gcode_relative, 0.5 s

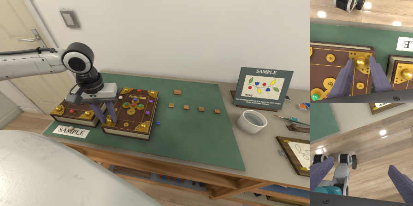R 311 -309 295, 0 0 -100, -17 -98 0, 128. L 312 336 86, 0 0 -100, -51 86 0, 36. Base. Head 27 46. Camera 142 37 480, 62 32 -72, 46 -89 0

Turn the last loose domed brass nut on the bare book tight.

T2 G91 G1 X-0.2 Y0.0 Z0.3 A-0.1 B0.2 C60.5 S35.7
